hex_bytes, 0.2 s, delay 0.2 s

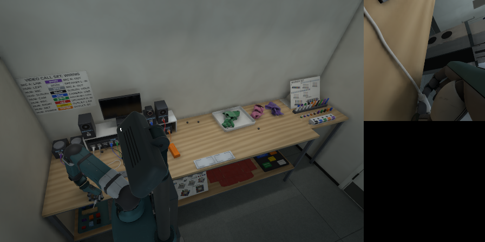R -525 1284 632, -3 91 -41, 100 0 -7, 4, tips 17 30 106, 19 54 108, 6 44 66. Base. Camera 1282, 2 66 75, 100 -3 0

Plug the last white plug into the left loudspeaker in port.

7E67FB7BB800800800FFF7FF8237ED8037E87F0800800800800800800
